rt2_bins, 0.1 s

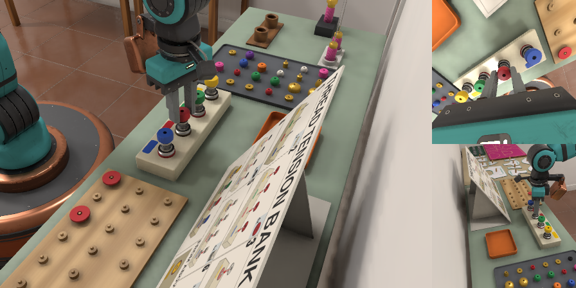R 640 152 84, 0 0 -100, 0 -100 0, 28. Camera 1079 -226 536, -50 54 -68, 72 70 2

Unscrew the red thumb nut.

0 128 128 128 128 128 128 204
